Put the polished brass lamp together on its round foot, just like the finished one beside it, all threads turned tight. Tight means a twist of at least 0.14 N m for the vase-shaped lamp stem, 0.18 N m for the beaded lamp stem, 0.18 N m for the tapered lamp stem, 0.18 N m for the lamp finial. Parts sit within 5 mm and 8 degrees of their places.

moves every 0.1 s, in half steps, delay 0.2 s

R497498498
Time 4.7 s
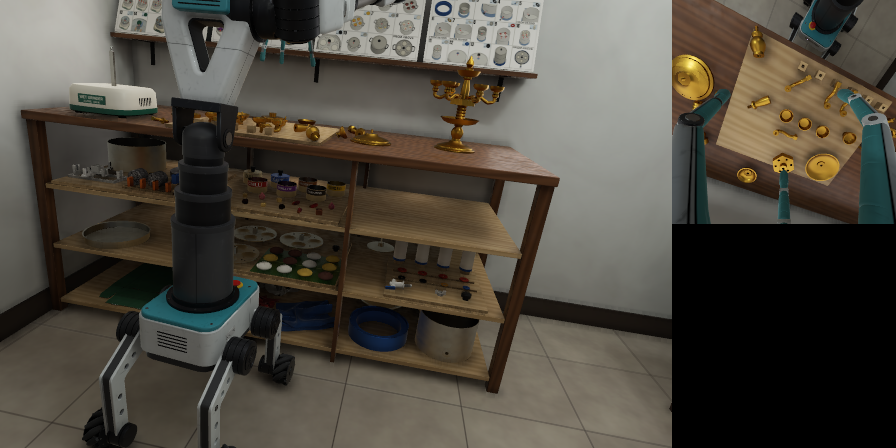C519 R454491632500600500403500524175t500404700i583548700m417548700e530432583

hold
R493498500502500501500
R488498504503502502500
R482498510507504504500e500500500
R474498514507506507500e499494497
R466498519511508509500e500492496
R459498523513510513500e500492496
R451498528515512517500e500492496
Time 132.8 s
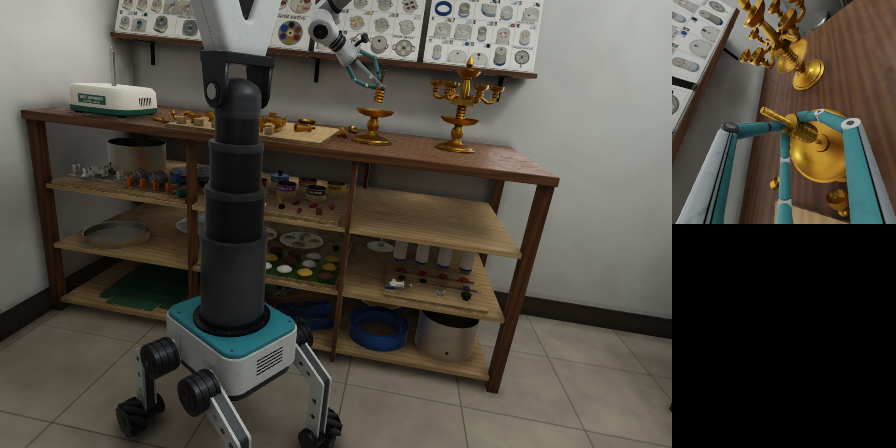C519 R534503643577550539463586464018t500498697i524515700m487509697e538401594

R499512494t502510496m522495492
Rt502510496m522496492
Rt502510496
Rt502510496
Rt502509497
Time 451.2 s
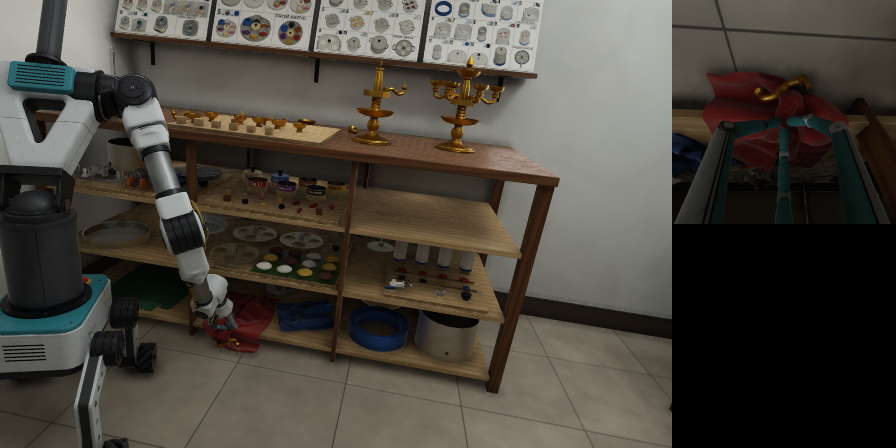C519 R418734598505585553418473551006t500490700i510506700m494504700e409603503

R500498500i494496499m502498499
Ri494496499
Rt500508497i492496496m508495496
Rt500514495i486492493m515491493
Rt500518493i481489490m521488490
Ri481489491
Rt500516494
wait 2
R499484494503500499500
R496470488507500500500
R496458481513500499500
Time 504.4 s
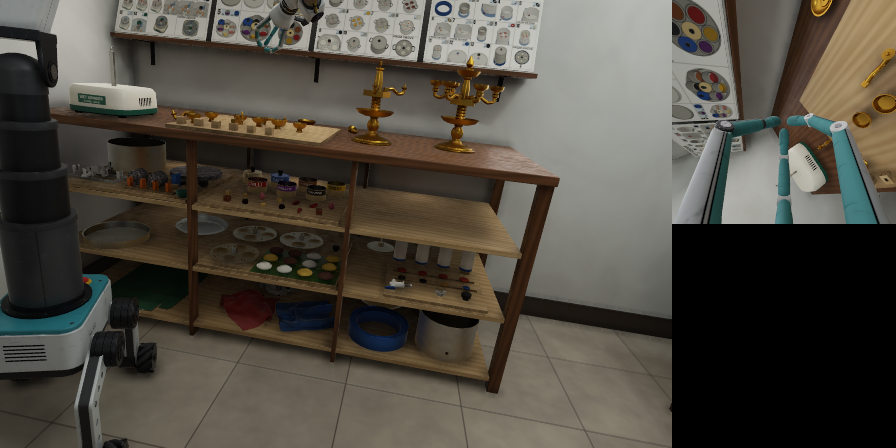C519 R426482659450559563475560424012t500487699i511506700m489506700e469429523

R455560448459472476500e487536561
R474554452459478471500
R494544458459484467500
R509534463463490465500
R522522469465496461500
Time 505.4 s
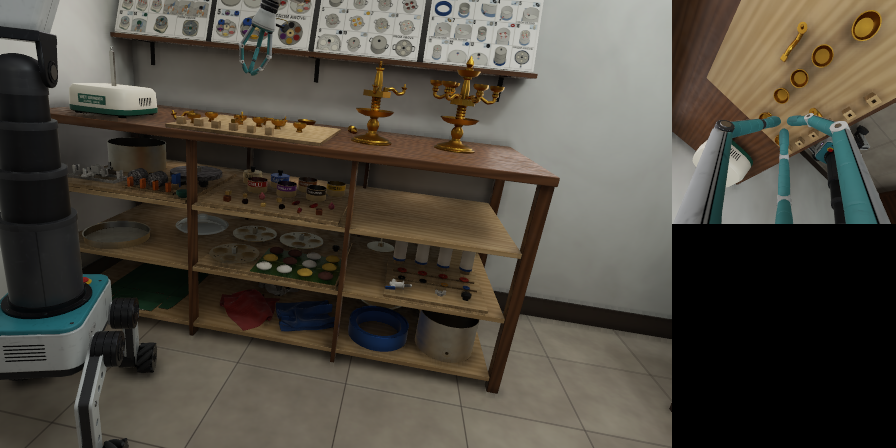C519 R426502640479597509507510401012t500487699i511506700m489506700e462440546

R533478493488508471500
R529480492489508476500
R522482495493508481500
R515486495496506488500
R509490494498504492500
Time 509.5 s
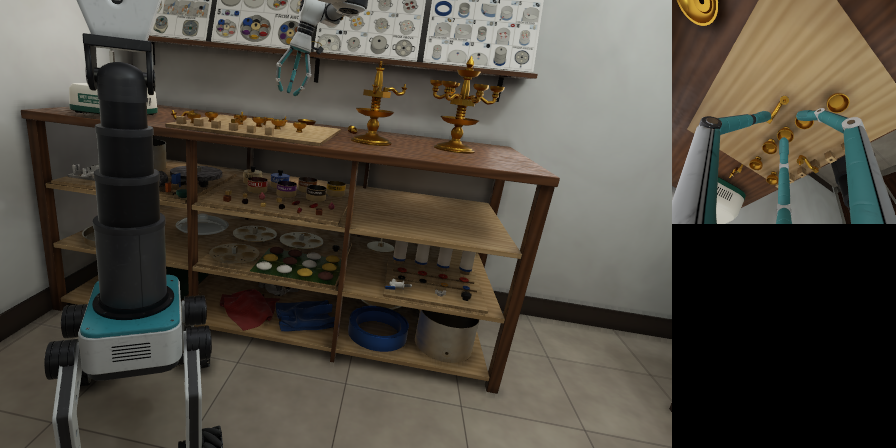C519 R452524662470595499503500400046t500471700i526514700m475515700e501443578

R474562500
R483534496502502504500
hold
hold
hold
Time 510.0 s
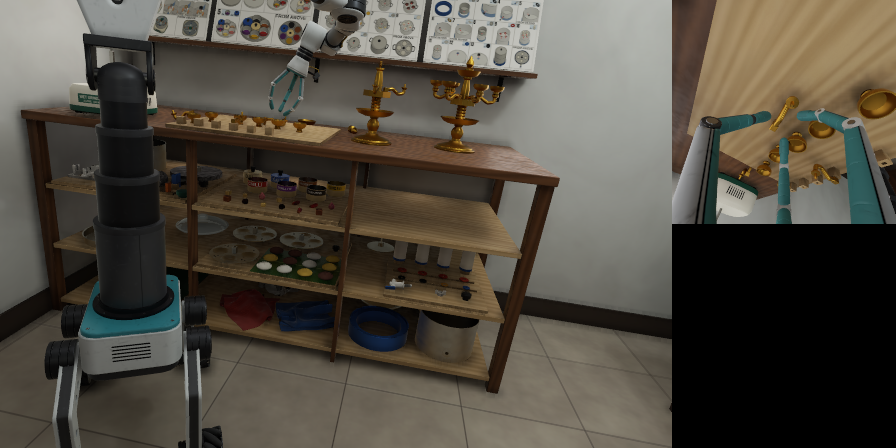C519 R447534663463593500500500400046t500471700i526515700m475515700e500447579

hold
hold
R499498497
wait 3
R494518494499500497500
R488540492499502497500
R484552492499502497500
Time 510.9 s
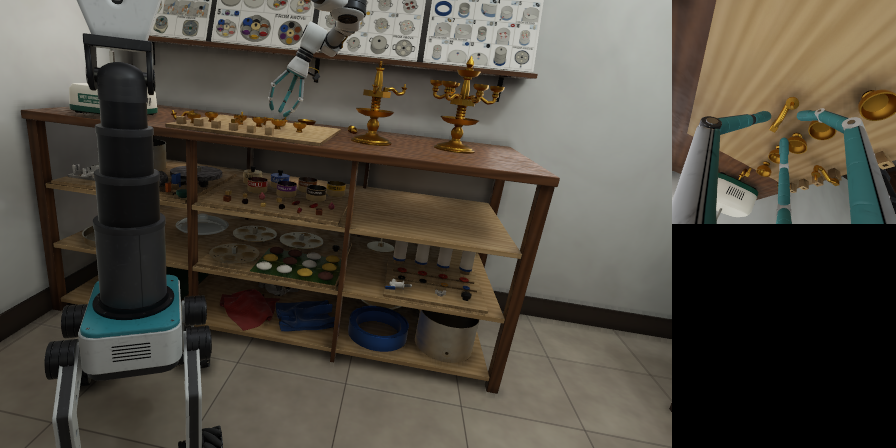C519 R447535663464593500500500400046t500471700i526515700m475515700e500448579

R483548496
R486532496
R491518496
hold
hold
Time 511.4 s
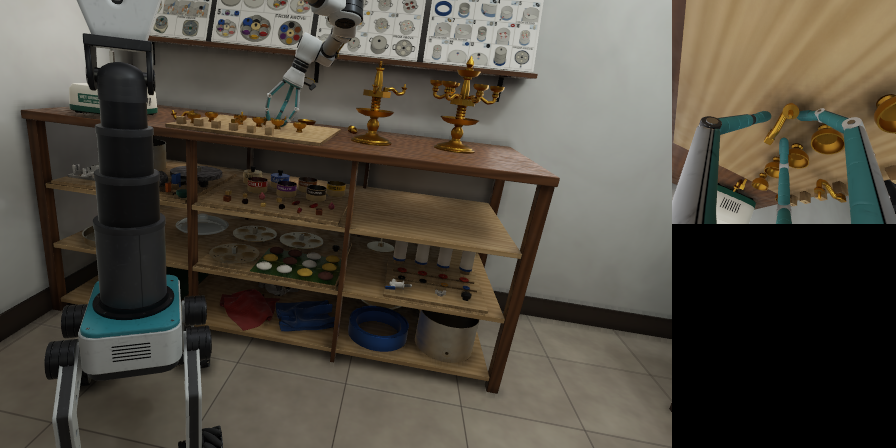C519 R444545662465594500499500400046t500471700i526515700m475515700e499451580

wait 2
Rt500503500i498499500m503498500
Rt500505500i496498500m505497500
R497496498t500505500
Rt500505500i496498500m505497500
Rt500505500i496498500m505497500
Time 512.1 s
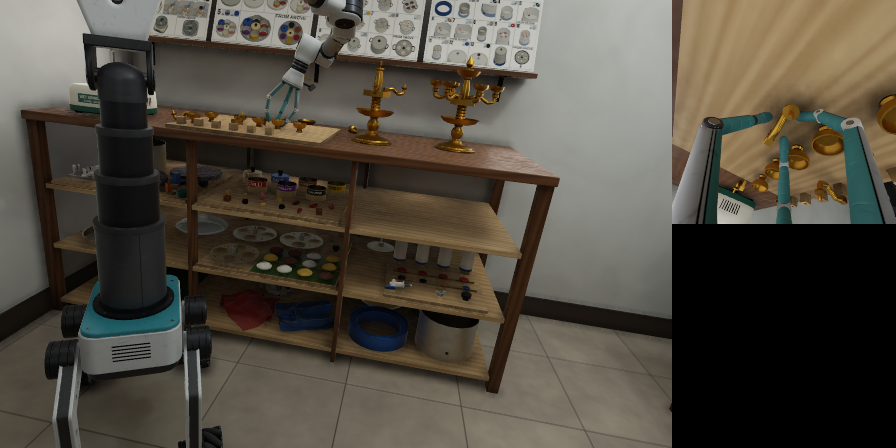C519 R444545662465594500499500400036t500476700i522513699m480512700e498451580

R499496497501500498500t500505500i496498500m505497500
Rt500505500i496498500m505497500
Rt500505500i496498500m505497500
Rt500505500i496498500m505497500
Rt500505500i496498500m505497500
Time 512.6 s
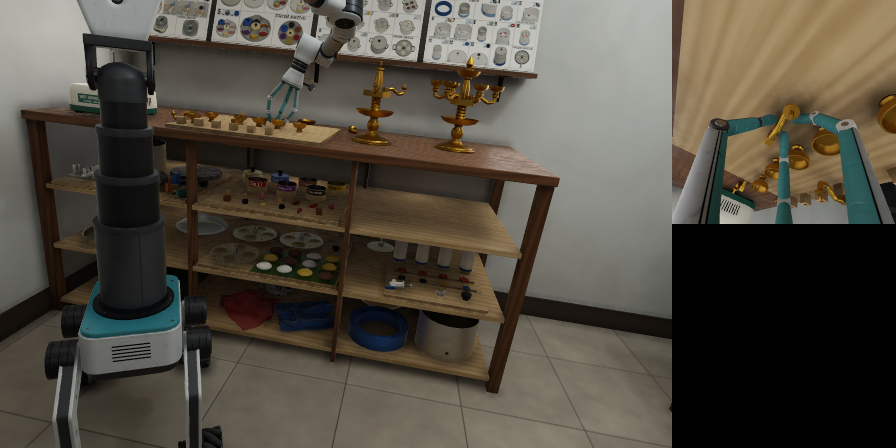C519 R444545662465594500499500400020t500483700i516509699m487508700e498451580

Rt500500499i497498501m505497500
Rt500499499i497497500m506496499
Rt500499500i496497500m501498499
Ri495497500m500499499
Rt500499500
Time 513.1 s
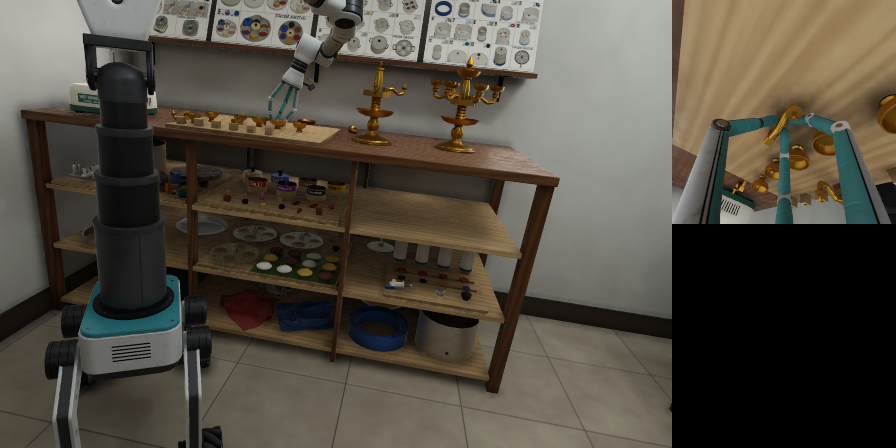C519 R444545662465594500499500400013t500483699i511506700m492505700e498451580

Rt500504499i497498499m504497499
Rt500511496i489493494m513492494
Rt500519494i481488490m522487490
Rt500520492i480487489m521486489
Ri482487491
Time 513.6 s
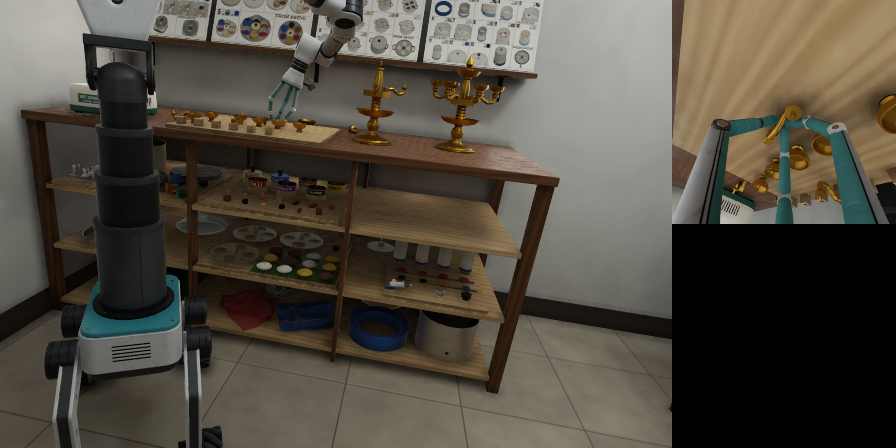C519 R444545662465594500499500400006t500484699i505504698m496504698e498451580

Rt500519493m518485490
hold
hold
R499494497
R499490497
R499484497
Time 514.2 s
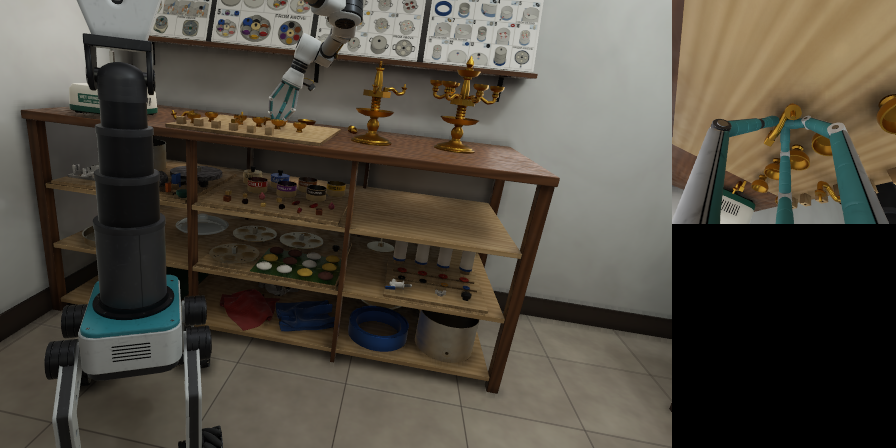C519 R444545662465594500499500400005t500485698i505504698m496504698e498451580

R498480496m518484490
R498476496
R498472496
R499468497i483486492m517483490
R499462497
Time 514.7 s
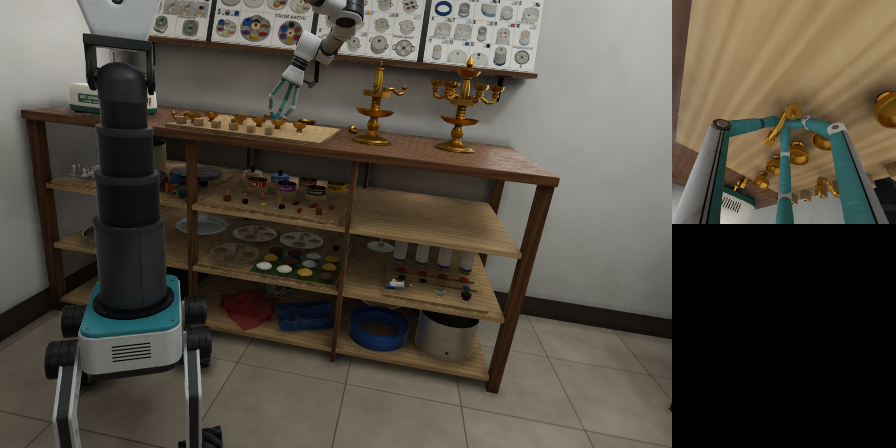C519 R444541662465594501499500400005t500485698i505504698m496504698e499450580

R499454497
R499444497
R498426496500502500500
R498408496500506500500
R498384496501508498500
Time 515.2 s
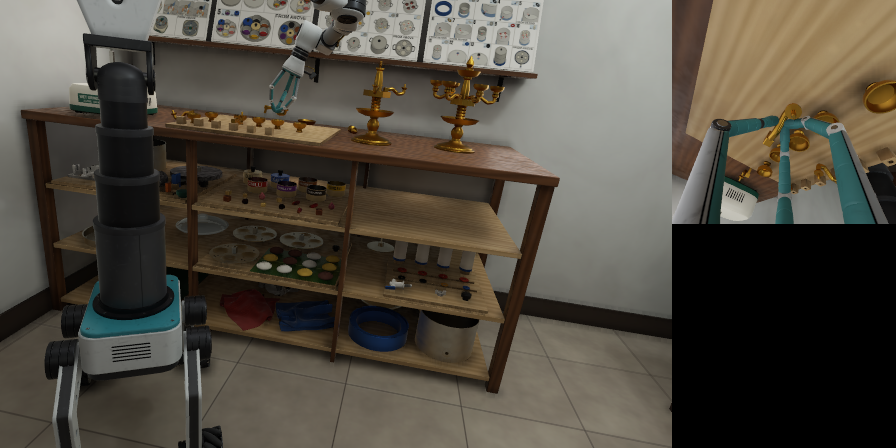C519 R444530662465594501498500400005t500485699i504504698m496504698e501447578

R498364496501510498500i485486492m517482490
R500350493502514497500
R505344489502516497500
R523350475502518497500
R548362459502518497500
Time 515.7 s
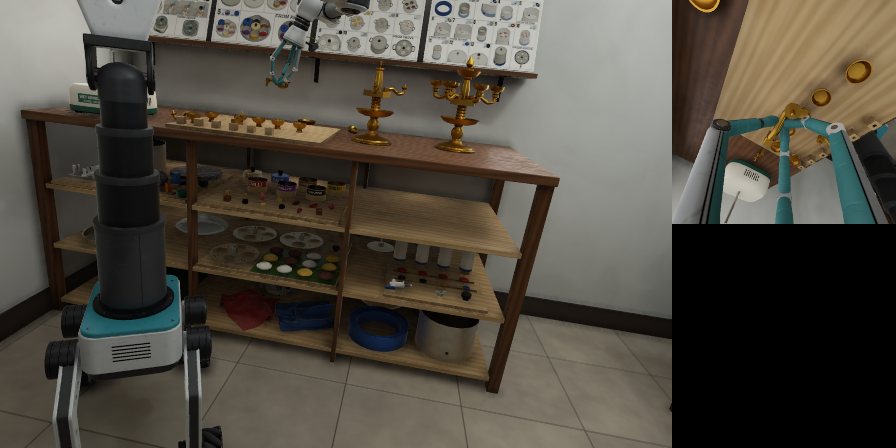C519 R444503662467594505489502401005t500484699i505503698m496503698e503440575

R576392437502520497500
R600424419502520497500
R614458407502520497500t500520493m516482490e557474378
R624478404502522497500e551476364
R628492408502522497500e543486363
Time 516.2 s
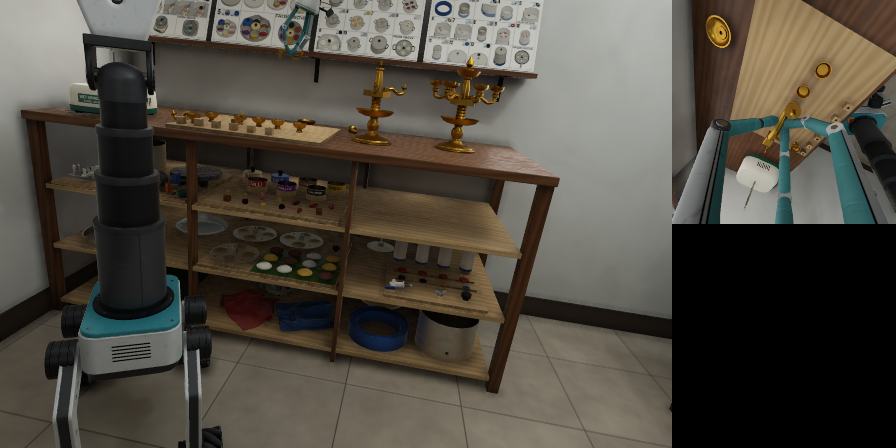C519 R464481647472595513473505404005t500484699i505503698m496503698e512433558

R632496416504522498500
R636498428503522499500
R643498440503522499500
R647498456503522499500e507498426
R651496469504520498500i486487492m515481490
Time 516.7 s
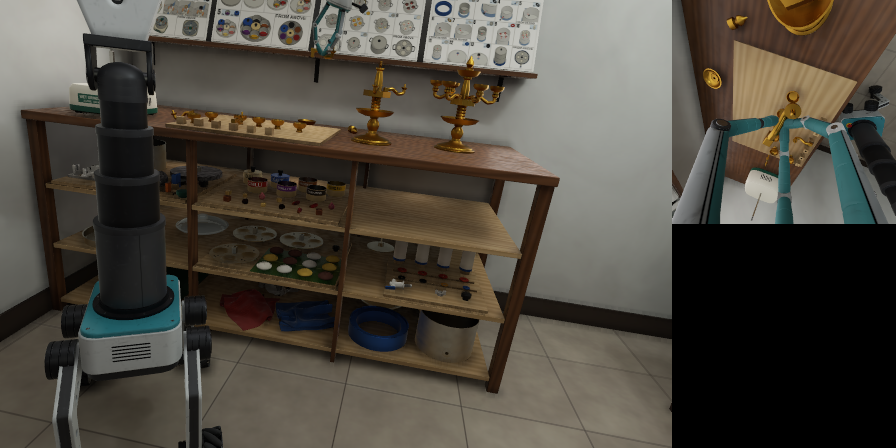C519 R491481632475595519458507409005t500484699i505503698m496503698e519430530

R654496482504520498500
R655498492504520498500
R654498501504518498500e499506513
R650502504506516499500
R634522505504514498500t500521492i487487493
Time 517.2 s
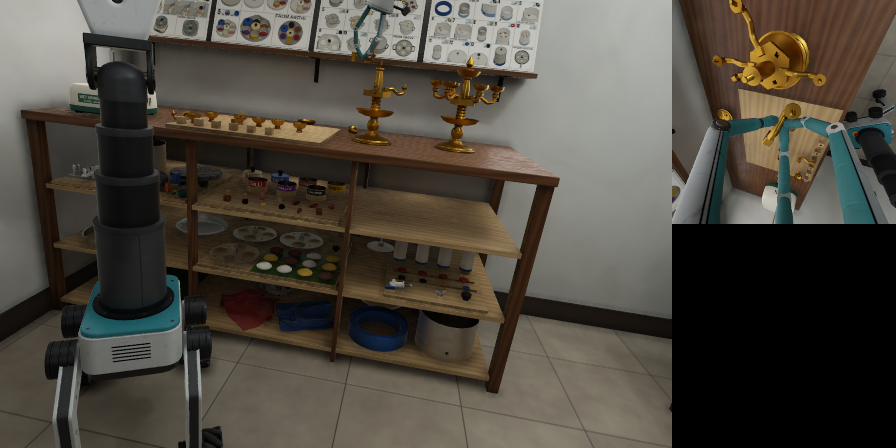C519 R529481628479594526444510418005t500484699i504503698m496503698e519429523

R611546505504512498500
R570566502502510497500
R535574501502508497500
R510566499
R499550497
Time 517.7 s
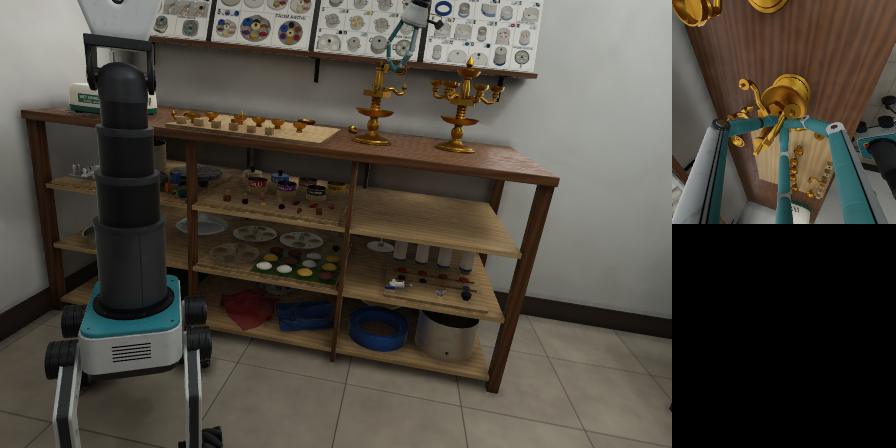C519 R548492629481594529438512422005t500484699i505503698m496503698e519431527

R497530498
R497516498i488488493m514481490e499514509
hold
R497500498502500501500
hold
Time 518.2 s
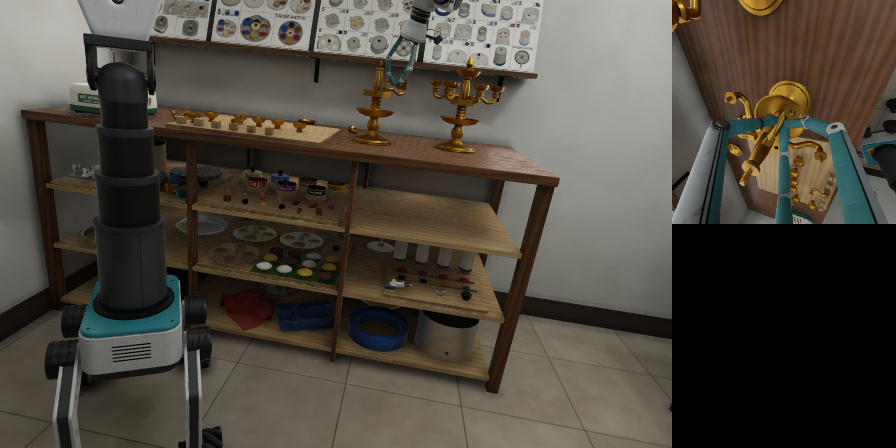C519 R549500629482594530438513423005t500484699i505503698m496503698e519433526

R497496498
hold
Ri489488494m514480490
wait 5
R496496500
hold
Ri490488495m513480491
hold
hold
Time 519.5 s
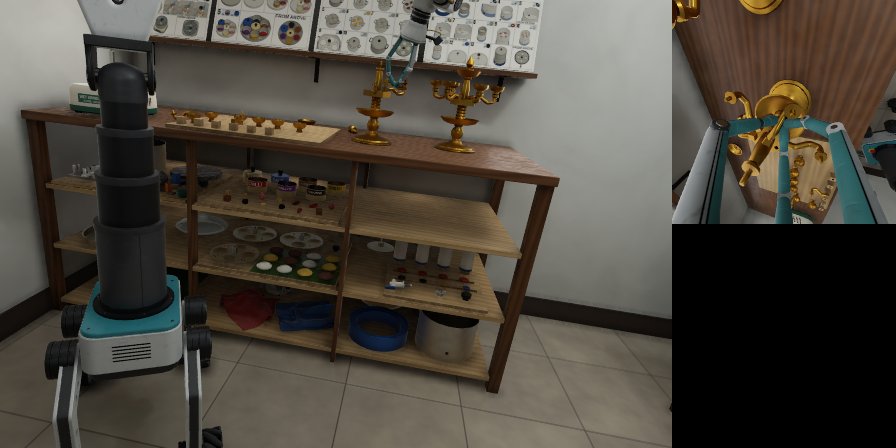C519 R548500629481593530438513423005t500484699i505503698m496502698e519434526

R495500497499498497500
R492502497497496491500
R492506497496494488500
R492506497
R496506500
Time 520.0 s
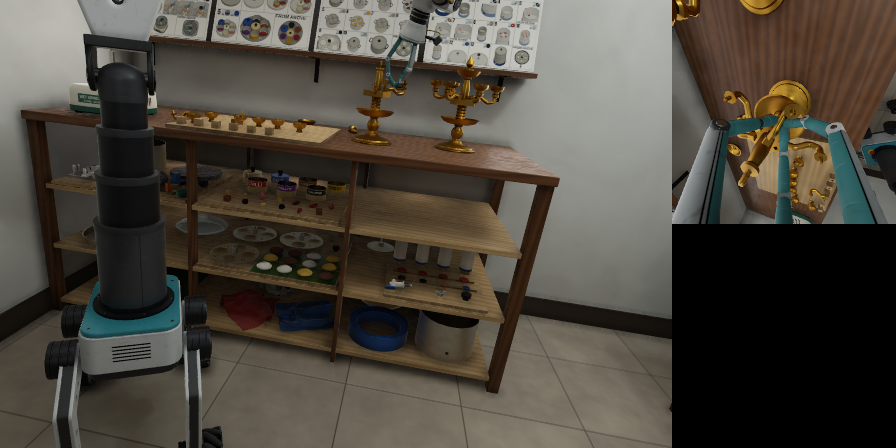C519 R548501629484594529439514422005t500484699i505503698m496502698e519433526

R497506498
R498504496
R498502492
R499498490498500499500
R500498496496500500500
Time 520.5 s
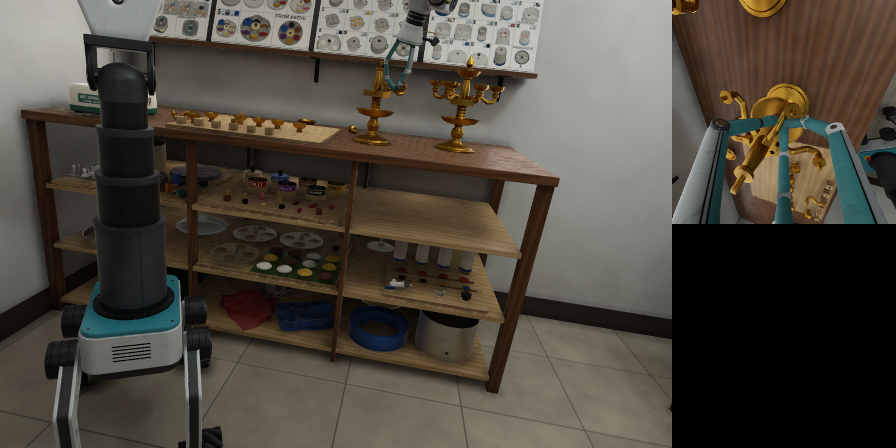C519 R548503628486595528441514421005t500484699i505503698m496502698e519433526

R499498502494500498500
R496498502494500498500
R493498503491500499500
R493496503489500498500
R494496506487500499500
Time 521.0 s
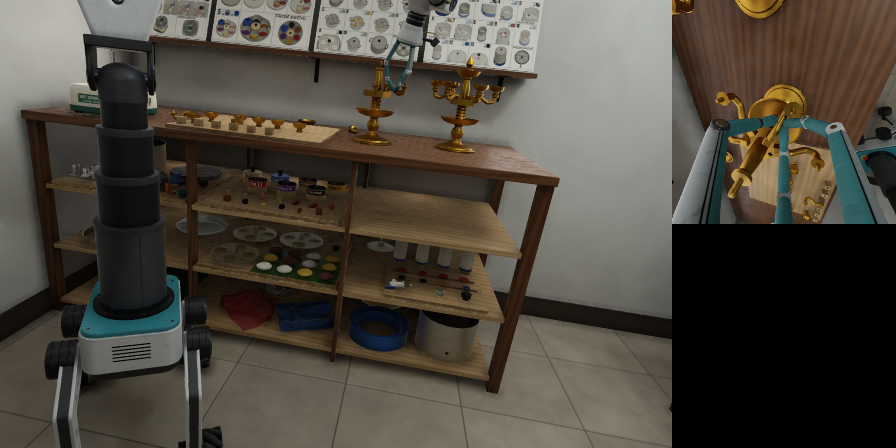C519 R548503628486596524441511420005t500484699i505502698m496502698e519432528

hold
hold
hold
Rt500523492i491487495m512481491
hold
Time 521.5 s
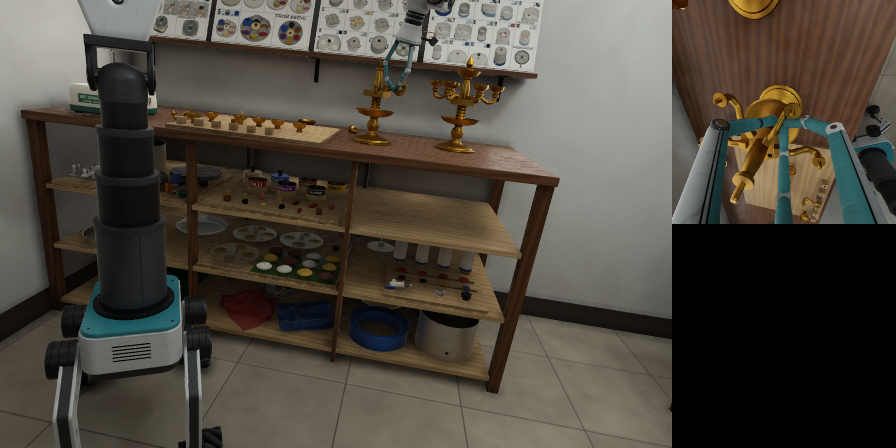C519 R548503628487597518441507420005t500483699i505502698m496502698e518432533

hold
R497496501493500500500
R497494505486500500500
R496498507484500499500
R495502504489500498500
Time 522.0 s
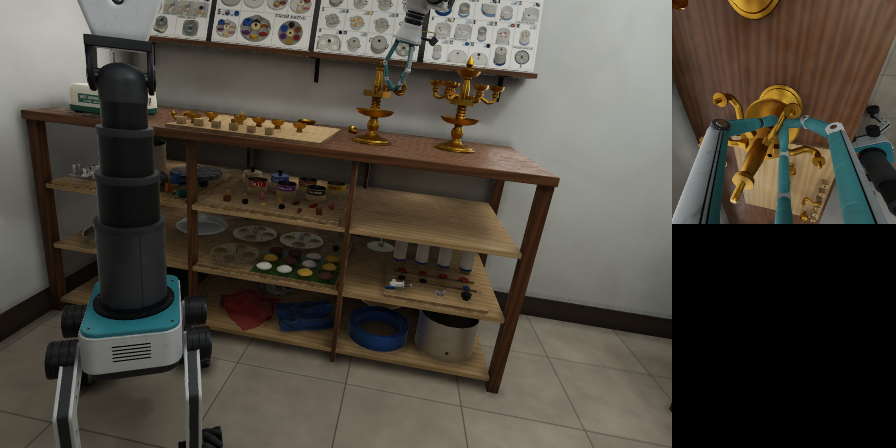C519 R548503628487598516441505419005t500484699i505502698m496502698e518431536

R496504500494500498500
R496504500497500498500
R496502500
R496502500
hold
